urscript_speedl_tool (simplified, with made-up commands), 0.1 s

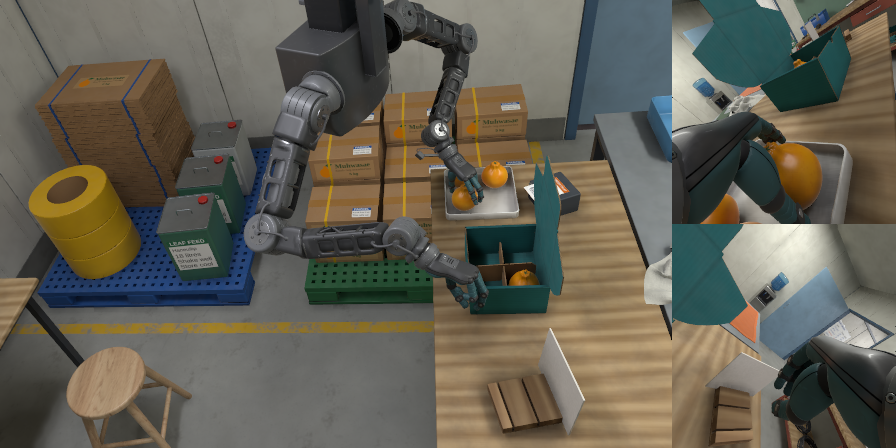R 145 1098 823, 21 91 -36, 88 -34 -33, 14, tips 15 32 124, 24 61 126, 7 61 125, -10 40 66. L 224 1322 1425, 11 98 -15, -62 19 76, 96, tips 15 9 124, 24 -103 125, 6 -103 125, -10 -40 66. Base. Camera 2227, -10 69 71, 99 15 0

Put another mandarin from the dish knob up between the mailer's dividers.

right: speedl(in_tool([0.000, 0.000, 0.000, 0.00, 0.00, 0.00]), a=5)
right: rq_move(218)
right: set_thumb([0.000, 0.000, 0.000])
right: set_index([0.000, 0.000, 0.000])
right: set_middle([0.000, 0.000, 0.000])
right: set_ring([0.000, 0.000, 0.000])
left: speedl(in_tool([0.000, 0.000, 0.000, 0.00, 0.00, 0.00]), a=5)
left: rq_move(34)
left: set_thumb([0.000, 0.000, 0.000])
left: set_index([-0.001, 0.011, -0.002])
left: set_middle([0.000, 0.012, 0.000])
left: set_ring([0.000, 0.000, 0.000])
set_base([0.000, 0.000, 0.00])
